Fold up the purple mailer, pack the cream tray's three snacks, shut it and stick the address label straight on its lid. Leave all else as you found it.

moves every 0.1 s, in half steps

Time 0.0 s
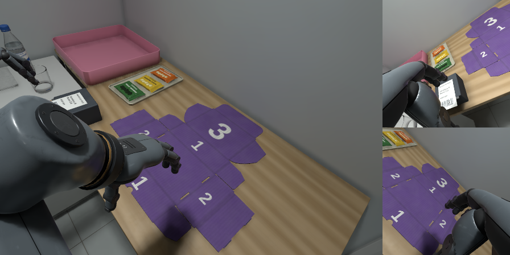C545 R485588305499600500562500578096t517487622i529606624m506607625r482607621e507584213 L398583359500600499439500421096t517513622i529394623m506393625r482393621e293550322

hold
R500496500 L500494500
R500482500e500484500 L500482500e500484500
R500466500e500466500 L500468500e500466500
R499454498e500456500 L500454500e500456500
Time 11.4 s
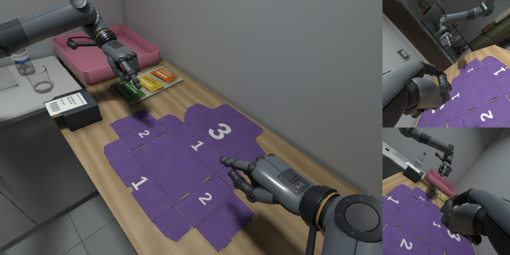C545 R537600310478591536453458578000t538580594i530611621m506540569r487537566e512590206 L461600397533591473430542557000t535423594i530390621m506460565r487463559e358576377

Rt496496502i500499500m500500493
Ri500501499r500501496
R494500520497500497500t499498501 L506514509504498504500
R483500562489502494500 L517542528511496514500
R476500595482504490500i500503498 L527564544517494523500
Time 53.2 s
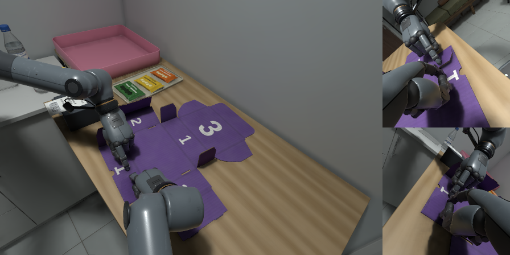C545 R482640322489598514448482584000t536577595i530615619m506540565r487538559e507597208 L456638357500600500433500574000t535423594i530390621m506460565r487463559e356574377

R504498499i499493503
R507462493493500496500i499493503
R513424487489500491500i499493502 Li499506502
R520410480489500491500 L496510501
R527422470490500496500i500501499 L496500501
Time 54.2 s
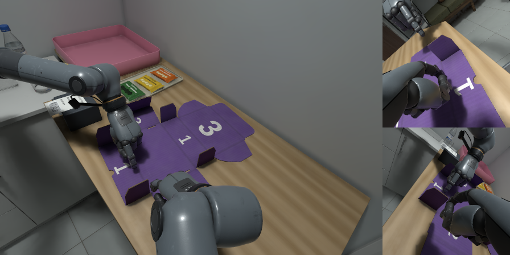C545 R502619304496600505448494585000t536577595i530610621m506540565r487538559e512579195 L465632354497600502432496573000t535423594i529393621m506460565r487463559e362575378

R577518444497500500500 L593500472
R572520451496498499500 L595502471
R568522458494498497500 L592502471500500500500
R565526466493500496500 L588502472
R564532473493500496500 L581504473
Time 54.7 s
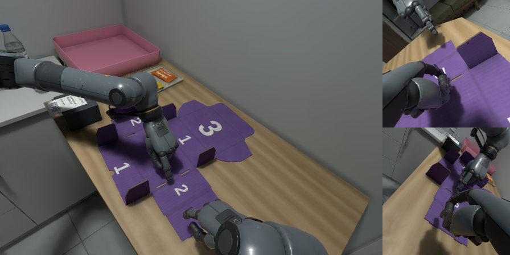C545 R522625291498600501448498585000t536577595i530610621m506540565r487538559e509573188 L490633346496600502432496573000t535423594i529390621m506460565r487463559e388582377

R561536479493500496500 L552516485
R555536487492500494500 L520526494
R541530496493500493500 L503530500
R527520502494500494500 L499530501
R514510500 L497522500
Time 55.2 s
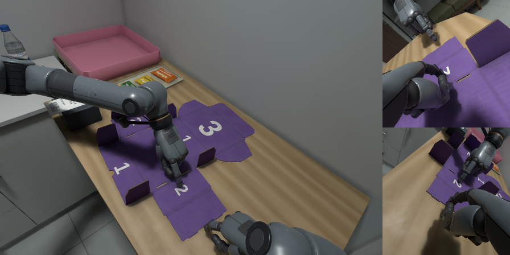C545 R533633289502600495447505585000t536577595i530610621m506540565r487538559e512575192 L495637345498600501432498573000t535423594i530389620m506460565r487463559e394585375

R506506500
L499518499
Li500502501
R501504501
R500522503
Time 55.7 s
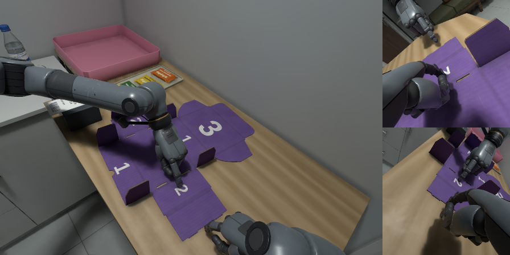C545 R533634289502600495447506585000t536577595i530610621m506540565r487538559e512576192 L495638345499600500432500573000t535423594i530389620m506460565r487463559e393585375

R499538504
R496532507500502500500 Li500503502
R494516511
R493510513
R493508513 Li500501501
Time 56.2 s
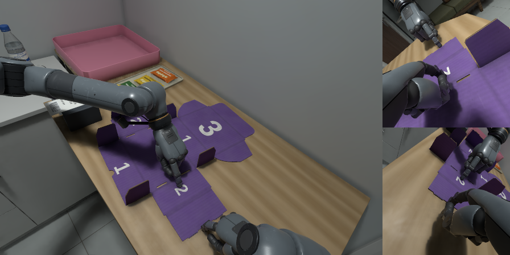C545 R531638291502600496448504585000t536577595i529607621m506540565r487538559e511579194 L495637345499600500432500573000t535423594i529390621m506460565r487463559e394585375

Li500502500
R499510504500500500500 Li500503501
R500508503510500507500 Li500502500
R501504501521500516500i501506498 L497518500i500501500
R500500503528500520500
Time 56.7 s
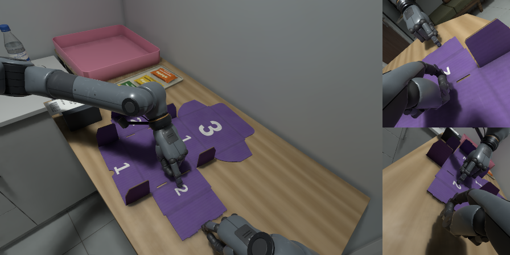C545 R531639292494600507448490585000t536577595i529604623m506540565r487538559e509581192 L495638345499600499432500573000t535423594i530389620m506460565r487463559e393585375

R500498506530500521500 Li500502501
R497496508530500521500i501509497
R493494513530500518500 L499518499
R487484521523502514500
R480474534511502509500i501514495
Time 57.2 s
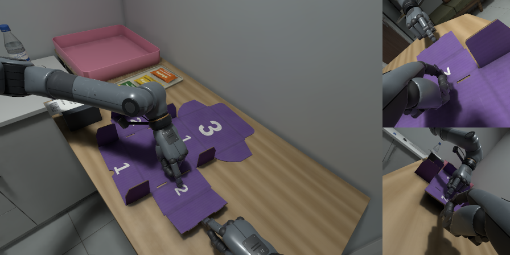C545 R529635295479593531452462579000t536577595i529601623m506540565r487538559e503588192 L495637345499600500432500573000t535423594i529391621m506460565r487463559e394585375

R472468545504500504500i502516494
R467468555499498501500i501514495
R464478558493500496500i501509496
R463494559490502493500e527492527
R462510558487500490500i501505498
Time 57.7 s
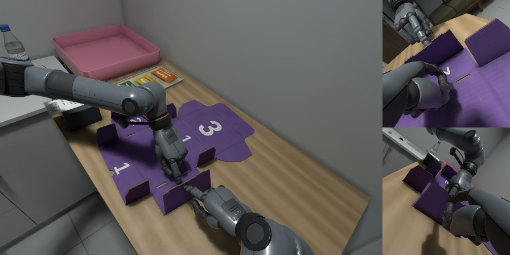C545 R519631310481595526451468581000t536577595i530618617m506540565r487538559e508588197 L495638345499600500432500573000t535423594i530389620m506460565r487463559e393585375

R469518548483500489500 Li500503501
R500504503482500487500i500502499
R533488459480500486500i500498501 L497516500
R541496442477500486500i499495502 L497512500
R533516453476500484500 L497506503i500504502
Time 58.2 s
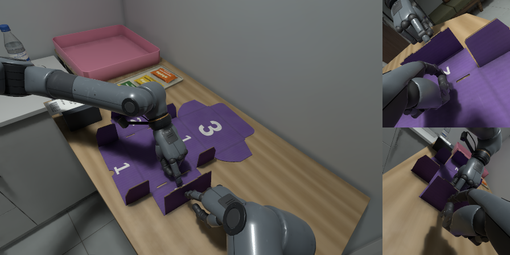C545 R523631304494600507448490585000t536577595i530617618m506540565r487538559e513582198 L495638345499600500432499573000t535423594i530389620m506460565r487463559e393585375

R517528480480500486500i500496502 L487494516i500504502
R503530500484500490500i500496501 L477482531e484476516
R496524507490500493500i499495502 L473488541i500504501
R494520508492500494500 L470504541i500499499
R494516508i500498501 L477522528
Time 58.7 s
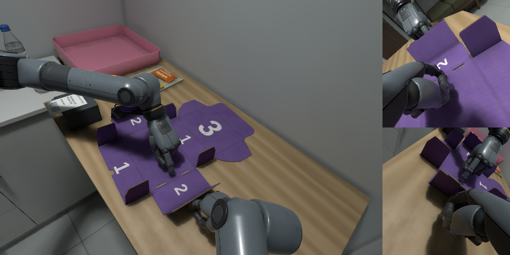C545 R523638304501600495448505585000t536577595i530611620m506540565r487538559e514581201 L489637354497600502432496573000t535423594i529392621m506460565r487463559e389582377

R493512510497500497500 L490526516i500497499
R490508513 L497522506
R490508516 L500520500
R494508511
R499508504501500501500 Li500503501
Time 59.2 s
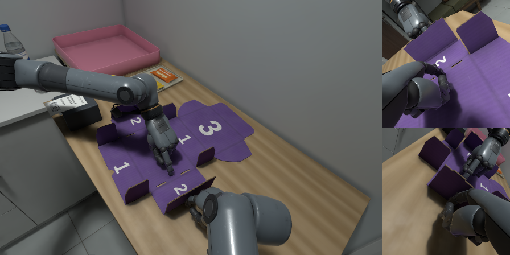C545 R521638306502600496448505585000t536577595i529608621m506540565r487538559e515583204 L488638355499600500432499573000t535423594i530388620m506460565r487463559e387583377

R501506501511500509500 Li500503502
R501500501521500516500i500502499 Li500504502
R501496501527500518500i500503499
R500494503530500521500
R499494507530500521500 L500516500
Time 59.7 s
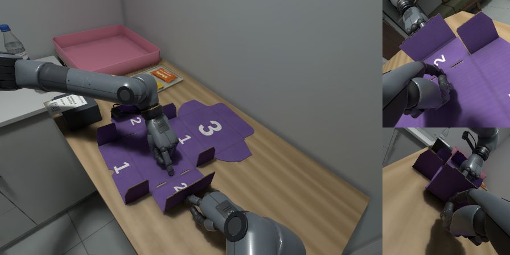C545 R520638307486597518449477583000t536577595i529608622m506540565r487538559e510586199 L488638355499600500432500574000t535423594i530389620m506460565r487463559e387583377

R497492511528500520500i500504498 Li500504502
R493486516520500514500 Li500505502
R490478521511500509500i501506498 Li500504501
R487476524507500504500
R489480523 Li500505501
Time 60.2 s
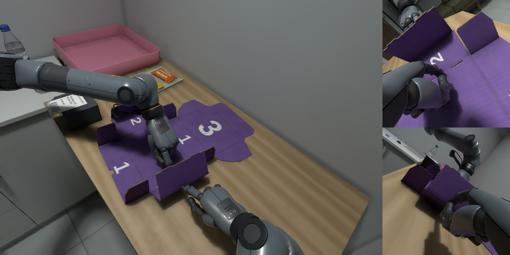C545 R517632312477592532452460578000t536577595i529610621m506540565r487538559e507591199 L489638354499600500432499574000t535423594i530389620m506460565r487463559e387583377

R493490516i501505498
hold
hold
Li499506503
R504500499496500499500i500502499
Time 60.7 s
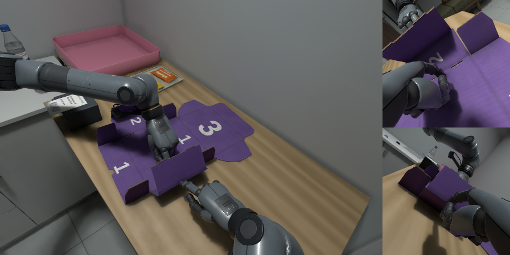C545 R517631313477592532452461579000t536577595i530612620m506540565r487538559e507591199 L489638354499600500432500574000t535423594i530389620m506460565r487463559e387583377

R516484482486500491500 Li499506503
R526464466476500484500i500501499
R523438469473500482500 L500508500
R510420484473500482500i500499501 L499496501
R490418501476500484500i500498501 L499480504
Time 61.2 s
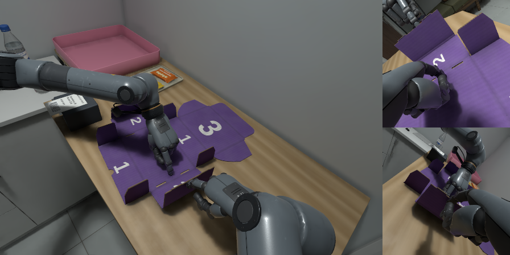C545 R521616306491599512448485584000t536577595i530612620m506540565r487538559e514578197 L488637355497600501432498573000t535423594i529392622m506460565r487463559e387582377

R465426515480500486500i500497501 L491466511
R436452521487500487500e524470521 L470474535i500499499
R415476525496498490500 L449490562i500496498
R405490529500498492500 L443502571
R408496529500498492500 L449508565i500497499
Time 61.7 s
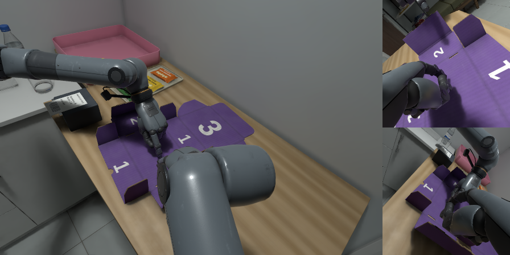C545 R501607313502600504447498585000t536577595i530610620m506540565r487538559e520572203 L478633368497600502432496573000t535423594i529391621m506460565r487463559e379578380

R429498522 L469514539
R453498515500498497500 L491514514
R465500510 L501514501
R466500508501498499500 L501514499
R463500511500498497500e476574535 L499514499
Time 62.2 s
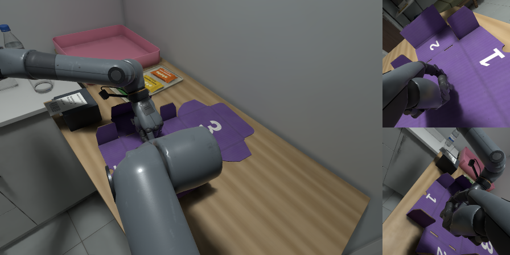C545 R489607317505600504445500584000t536577595i530610620m506540565r487538559e521576210 L476637371497600502432496573000t535423594i530390621m506460565r487463559e376578379

R462498513500498497500e429648559 L499512499
R466498511500500497500e391670575 L500512500
R467500510499502496500e379638580 L500514500
R466500511e395592573 L500516500
R465500513499500496500e416558560 L500518500
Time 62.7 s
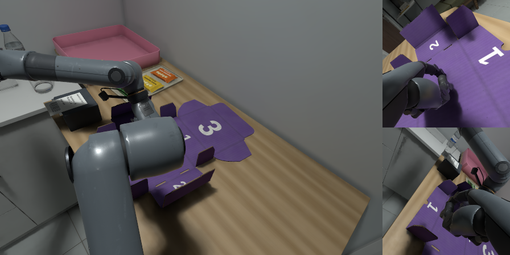C545 R478606320507600504445501583000t536577595i530610620m506540565r487538559e496611229 L475637372498600501432498573000t535423594i530388620m506460565r487463559e376579379

R470500510e446532542 L500520497503500503500i500502501
R484500507e476514521
Li500503501
hold
R504500499 Li500503501
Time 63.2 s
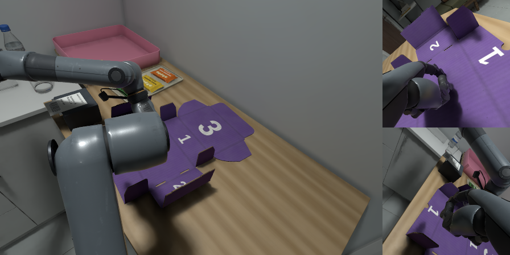C545 R475606321509600503444502583000t536577595i530610620m506540565r487538559e489615234 L476638371499600500432500574000t535423594i530389620m506460565r487463559e375579379

R508500497e486506503 L506518494i500503501
R523500486e450522510 L520518483i500503502
R535500476e425528518 L533518473i500503502
R541502473e424524522 L540518469
R543502472e439514521 L540518469i500503501
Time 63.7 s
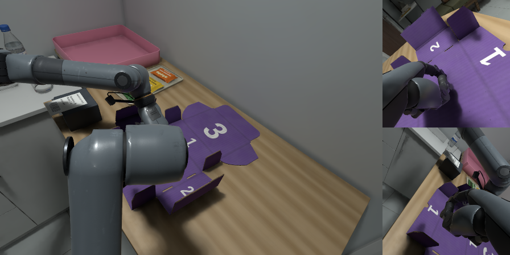C545 R482606316508600504444501583000t536577595i530610620m506540565r487538559e476620238 L482638366499600499433500574000t535423594i529390621m506460565r487463559e381581378

R541504473e469508511 L537518469i500502501
R535504479e497502497 L533518473i500502500
R523502489 L518518485
L506518494
hold
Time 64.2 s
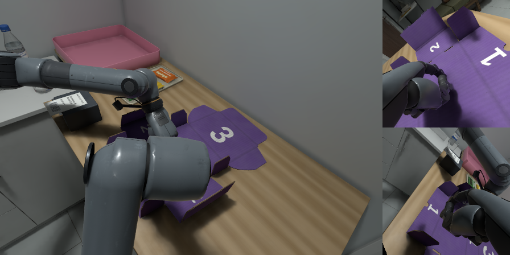C545 R487606312509600504444502583000t536577595i530610620m506540565r487538559e472621238 L488638362499600499433500574000t535423594i529391620m506460565r487463559e386582377

Li500502501
hold
hold
Rt499496505i500500501m500500502
Rt497477521i500499502m500498517r500497510
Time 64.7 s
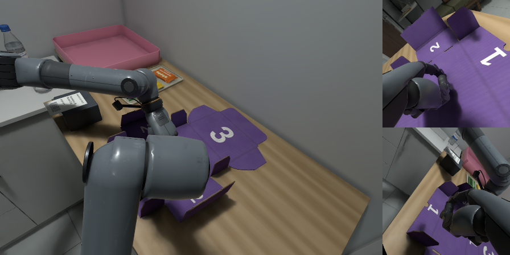C545 R487606312509600503444502583000t535575598i530610621m506540567r487537560e472621238 L488638362499600499432500574000t535423594i530390620m506460565r487463559e386582377

Rt492450529i500497502m500520547r500505538 L500518500
Rt487428522i500496502m500550554r498536558 Li500503502
Rt486440509m500560538r495562548
Rt489458498m500541512r495561521
Rt494479496m500523500r497536502 Li500502501
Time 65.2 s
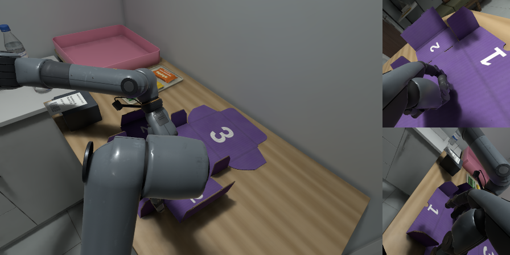C545 R487606312509600503444502583092t519493624i529607623m506598626r483598623e472621238 L488637362499600499432500574000t535423594i529390621m506460565r487463559e386582377

Rm500512498r499515498 Li500501500
Rm500507499
Rt499501501i499495502m500499500r500501499
R497528500506500503500t499507501i499488501m500491500r501494499e470506479 Li500502501
R493562501511498509500t500512501i499485501m500488500r501489500e461508438
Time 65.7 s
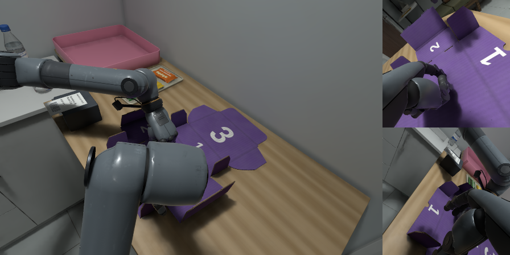C545 R486610312507600506444499583091t517491623i528597625m506600625r483601621e470622236 L488638362499600499433500574000t535423594i530390621m506460565r487463559e386582377

R494574503510498507500t500513501i499489500m500488500r501489500e488500414
R500568500t500502501i500496500m500495500r500495500e505494425
R503560500i500496500m500495500r500496500
R504550501i500496500m500495500r500495500
R504530501t500499499i500496500m500495500
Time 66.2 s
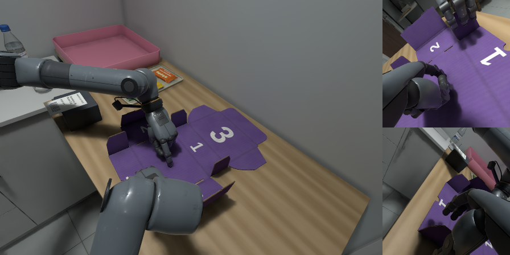C545 R485626312505599509444495582075t517496624i527587625m506589625r484590621e467621220 L488638362499600499432500574000t535423594i530390621m506460565r487463559e386582377

R503512500t500502499i500496500m500495500r500495500
Rt500503500i500496500m500495500r500495500
Rt500503500i500496500m500495500r500495500
Rt500504500i500495500m500495500r500495500 Li500502500
R503500503499500499500i500495500m500495500r500495500
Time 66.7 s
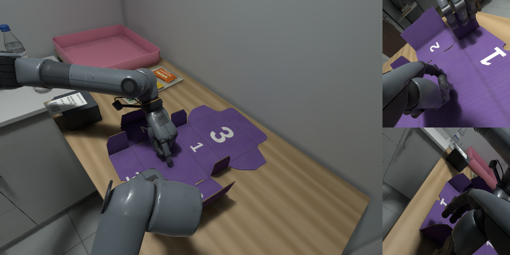C545 R485627312505599509444495582063t517502624i527580625m506581625r484583621e466621219 L488638362499600499432500574000t535423594i530390620m506460565r487463559e386582377

Rt500503500i500495500m500495500r500495500
Rt500504500i500495500m500495500r500495500 Li500503501
Rt500504500i499495500m500495500r500495500 Li500504502
Rt500504500i499494500m500495500r500495500
Rt500504500i499494500m500495500r500495500
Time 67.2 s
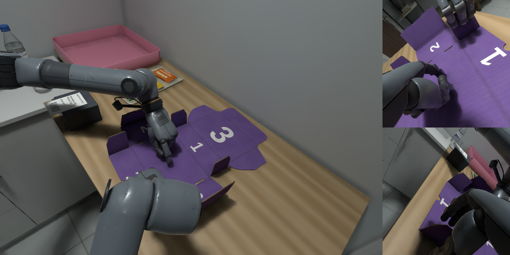C545 R485627312506599509444496582049t517507624i526572625m506573625r485575621e467621220 L488638362499600499432500574000t535423594i530390620m506460565r487463559e386582377

R501502501497500500500t500505500i499494500m500495500r500495500 Li500503501
Rt500505500i499494500m500495500r500495500
Rt500506500i499494500m500495500r500495500
Rt500506500i499494500m500495500r500495500
Rt500506500i499494500m500495500r500495500 Li500503502
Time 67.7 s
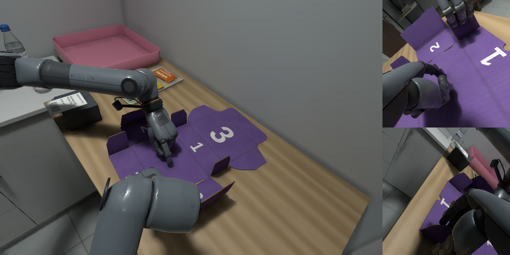C545 R485627312506600508444497582032t517515624i525562625m506565625r486567621e467621220 L488638362499600499432500574000t535423594i530390620m506460565r487463559e386582377

Rt500507500i499494500m500495500r500495500
Rt500507500i499493500m500495500r500495500
Rt500507500i499493500m500495500r500494500
Rt500507500i499494499m500495500r500494500 Li500502501
R503502503499500499500t500507500m500495500r501494500
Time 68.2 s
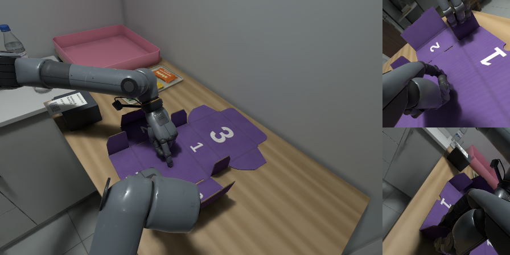C545 R485627312506600508444497582013t517526624i524552625m506557625r486558621e467621220 L488638362499600499432500574000t535423594i529390621m506460565r487463559e386582377

Rt500507500m500495500r501494500 Li500501500
Rt500507500m500495500r501494500
Rt500507500
Rt500507499 Li500502501
hold
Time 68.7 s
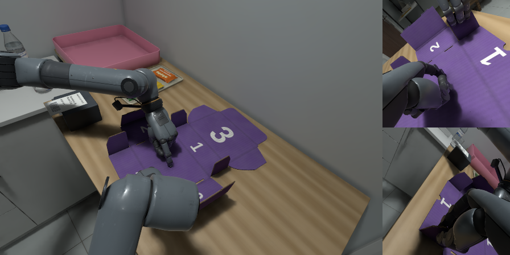C545 R485627313507600507444498582001t517535624i524552625m506552625r487552621e468621220 L488638362499600499432500574000t535423594i530390621m506460565r487463559e386582377

Rt500509497i500496498m500497498r500496500
Rt502518494i499490496m500494497 Li500503501
Rt503526489i499485493m500491495r500495498
Ri499486494m500492496r501494497
hold
R504500501499500501500t503524491i499488495
R511496509487500510500t503519493i499490496m500494497r500495498
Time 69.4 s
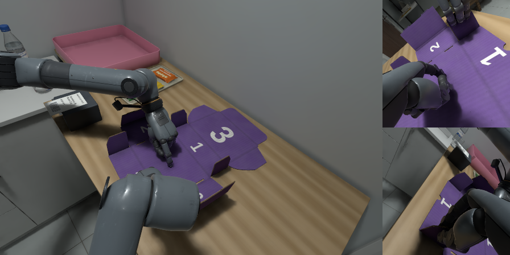C545 R485627313506600507443498582000t517536623i524550624m506550624r487550622e468621220 L488638362499600499432500574000t535423594i530390620m506460565r487463559e386582377

R523490520476500521500t503517494i499492497m500495498r500496498e549496561
R530488527472500528500t502515495i499493497e575486561
R531490526473500530500t502514495m500496498e586476547
R534492523474500531500t501513496e586468536
R534496523476500532500i500494498e578464530 Li500505502
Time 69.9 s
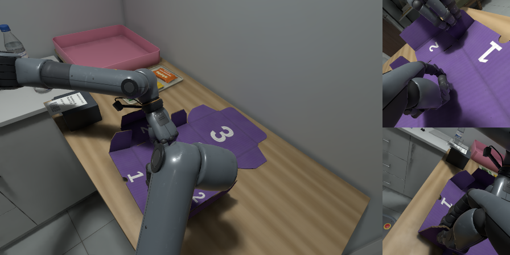C545 R490624317482597483442504581000t517535624i524550624m506550625r487550622e487616234 L488638362499600500432500573000t535423594i530388620m506460565r487463559e386582377

R532498524476500535500t501513496i500495498m500497498r500497498e573460529
R532502524477500534500e566458527 Li499506502
R532506524477500531500t501512496m500497499e562454526
R532510524479500530500r500497499e558454527 Li499507502
R534516523487498521500e547458524
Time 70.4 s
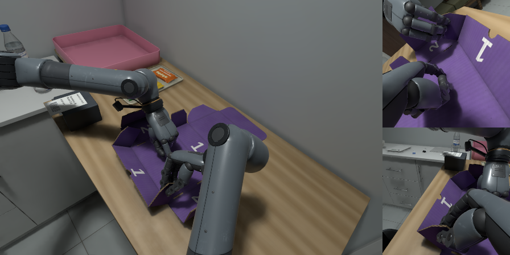C545 R497623322455581462440504580000t518535624i524550624m506551625r487551621e504605242 L488638362499600500432499573000t535423594i530388620m506460565r487463559e386582377

R535524524496498510500e535466521 Li499507503
R531530523501498504500e528470517
R527534518503498503500e516482516 Li499508503
R521534513503498500500t499510497r500496498
R511530506 Li499509503
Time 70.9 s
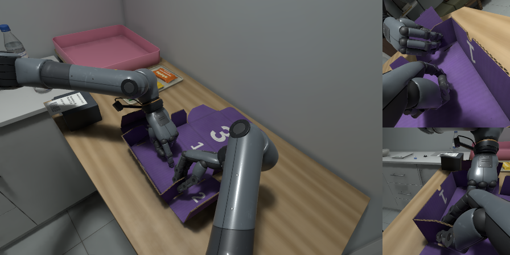C545 R504629327451578460437501578000t518536623i524550624m506551625r487551622e511598247 L488638362500600500432500573000t535423594i530389620m506460565r487463559e386582377

R504522501
R501516501500500500500
Li499509503
hold
R499510499t499509497i500496498r500497499
